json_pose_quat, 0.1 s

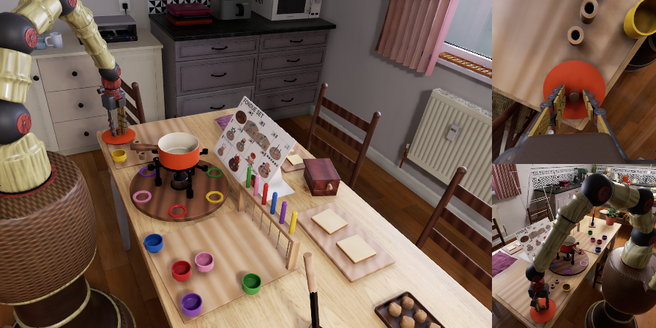R 541 315 47, 0 -1 -100, -98 -18 0, 39. Base. Camera -231 -1028 927, 65 50 -57, 65 -75 7
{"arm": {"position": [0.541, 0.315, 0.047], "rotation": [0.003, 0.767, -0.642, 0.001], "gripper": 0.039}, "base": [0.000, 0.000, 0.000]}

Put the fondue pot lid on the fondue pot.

{"arm": {"position": [0.541, 0.315, 0.046], "rotation": [0.001, 0.767, -0.642, 0.002], "gripper": 0.002}}
